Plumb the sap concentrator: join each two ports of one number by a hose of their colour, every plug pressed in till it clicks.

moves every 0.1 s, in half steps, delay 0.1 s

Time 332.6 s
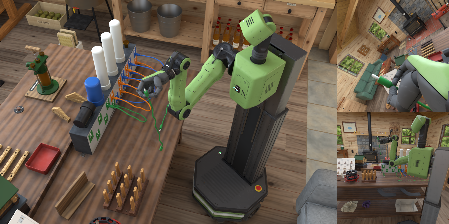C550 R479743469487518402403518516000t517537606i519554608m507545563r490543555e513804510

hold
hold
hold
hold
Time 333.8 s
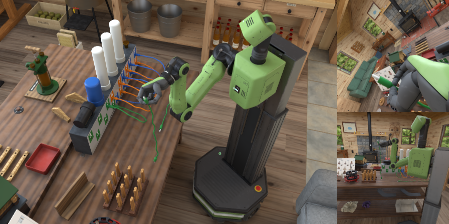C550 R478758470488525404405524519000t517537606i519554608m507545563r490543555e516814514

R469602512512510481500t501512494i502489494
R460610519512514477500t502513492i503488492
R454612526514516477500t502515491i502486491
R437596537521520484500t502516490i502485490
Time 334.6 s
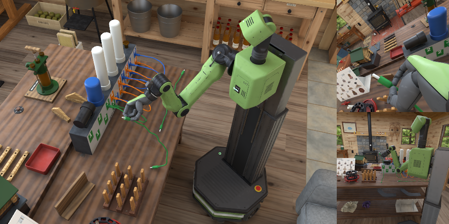C550 R454794481475549416420539546000t517538606i519554608m507545563r490543555e513827533

R416594517492536475500
R432604517486540471500
R448610520485542467500
R464616527489544465500
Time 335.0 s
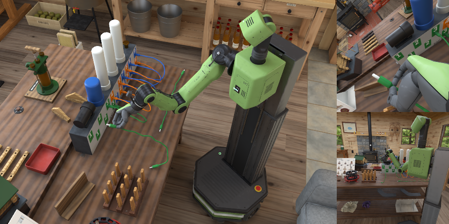C550 R437817485462550422447558562000t517538606i519553608m507545563r490543555e511829541

R475618534493544465500
R485618541499542464500
R490616545505542462500t502515491i503487491
R492612548509542463500t502513492i503488492
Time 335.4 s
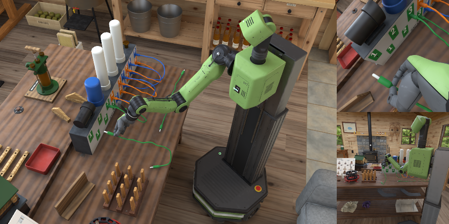C550 R433842493454559434485568572000t517538606i519553608m507545563r490543555e512831544

R490610549511540465500t502512494i502489494
R484610553512538469500t502513493i503488493
R478608554512536473500t502515491i503487491
R468598548507528485500t502516490i503485490
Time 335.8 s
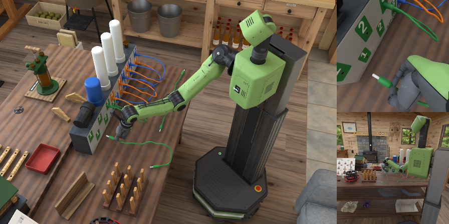C550 R430863503454573449516563576000t517538607i519553608m507545563r490543555e510829544

R461582539502518498500
R460562529497508510500
R460544521495502516500
R465530515495500516500
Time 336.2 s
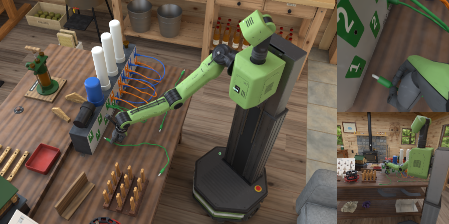C550 R421879511448572455524563573000t517538606i519553608m507545563r490543555e506825545

R471520510495498514500
R482508505t502514491i503487491
R494502502500500504500t501510495i501491495
Rt501508496i501493496
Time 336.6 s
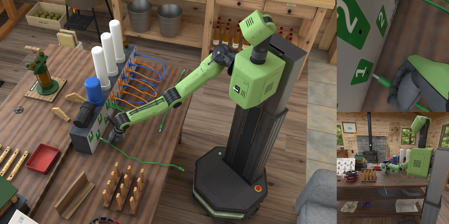C550 R417882512444568453520566572000t517538606i519553608m507545563r490543555e505824546

hold
hold
hold
R500500500
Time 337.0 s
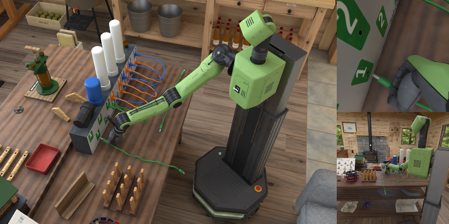C550 R417882512443568453520567572000t517538607i519554608m507545563r490543555e505825546

hold
hold
hold
R500492504
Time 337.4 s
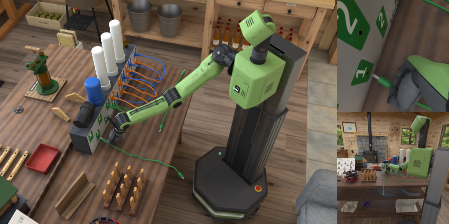C550 R417882512443568453520567572000t517538607i519554608m507545563r490543555e505825546

R498486506502500500500
R491488507
R486496505
R484500505
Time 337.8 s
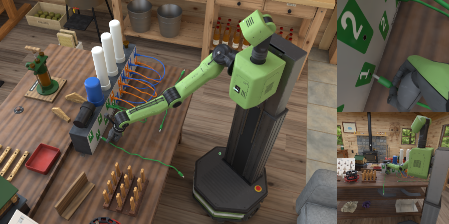C550 R416880513443568453520566573000t517538607i519554608m507545563r490543555e505824546

R486498503
R494496506
R499492508502500500500
R501490512t502509495i502491495
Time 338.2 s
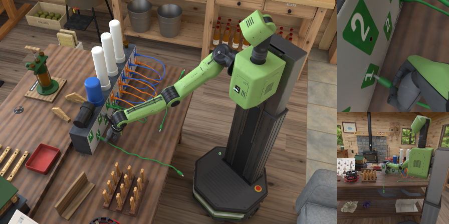C550 R414880514444568454520566573000t517538607i519554608m507545563r490543555e503822546

R499490512502500498500t502511494i502489494
R497490514502500498500t502513492i503488492
R493488515502500500500t502514492i502486491
R489490515502500500500t502516490i502485489
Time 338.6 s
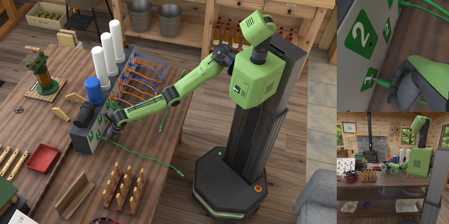C550 R414878516444570455520564574000t517538607i519554609m507545563r490543555e503823547

R487492515t503516490
R485494513
R491496507i503484489
R491494507500502502500
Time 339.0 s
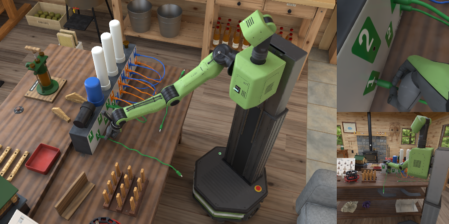C550 R414878517445571456520563575000t517538607i519554609m507545563r490543555e502821547

hold
hold
R487494509
R481494509
R477494506498502502500
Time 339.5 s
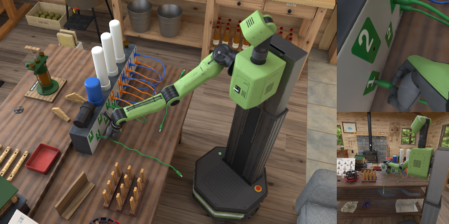C550 R414878517445571456520563575000t517538607i519554609m507545563r490543555e502821547

R474496504
R475498508
R477498512
R479494514
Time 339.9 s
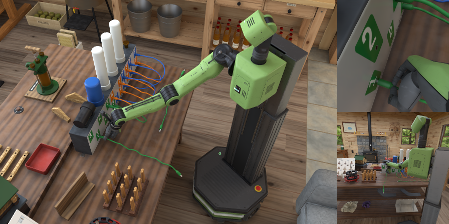C550 R413878517445571455521563574000t516538606i519554609m507545563r490543555e501819546

R477492512
hold
hold
hold
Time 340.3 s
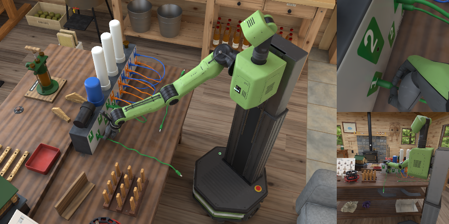C550 R412878517445570455521563574000t516538606i519554609m507545563r490543555e500819546

hold
R492494505500500502500i503485489
R500494504t503510494i502490493m500500503r500499502
R504496502t502500498i500501497m500499506r500499505
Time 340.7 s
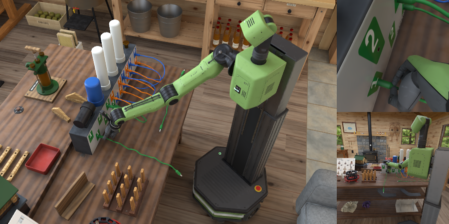C550 R412878517444570455520564575000t516538606i519554609m507545563r490543555e501820547

R508498501t502493500i499509499m500499510r500498509
R510498499t502491501i499511499r500498508
R512496499t501492501r500499505
R510488505502500500500t500496500i499504500m500500502r500500503
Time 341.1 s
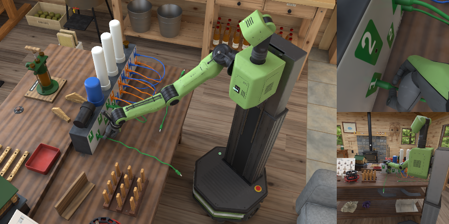C550 R413877518444570456520564574007t518531607i518563607m507544572r490540564e503822548

R513478511504498498500t500500499m500500502r500500501
R521458508508492497500i500499500
R528442498510484497500t500501500
R527444492512468505500
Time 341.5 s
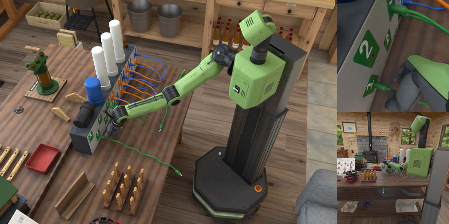C550 R416873519446572457519561577010t518530606i518565607m507544574r490540566e504824550

R523454490511456515500
R523466492513448517500
R525470492517448515500
R532474497519448514500
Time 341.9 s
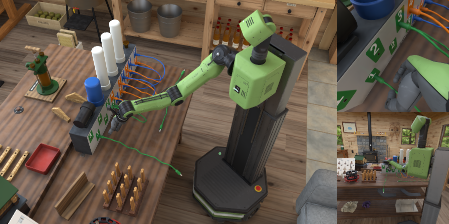C550 R422862517455572448488553584009t518530606i518564607m507544574r490540566e510832557

R542478499521450512500
R554480502523450510500
R562480505525450508500
R574482508528450506500
